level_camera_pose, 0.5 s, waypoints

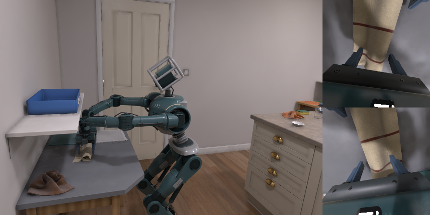R -478 629 1420, 2 99 -11, -98 -1 -21, 74. L -454 631 1298, -2 100 8, 98 0 20, 74. Base. Camera 1426, 1 24 97, 100 -4 0
R380657605502599489402499479074 L387658574498600508598500520074 B500500500

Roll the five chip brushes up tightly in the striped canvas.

R381662605501599490402499480069 L387662574498600509598500521068
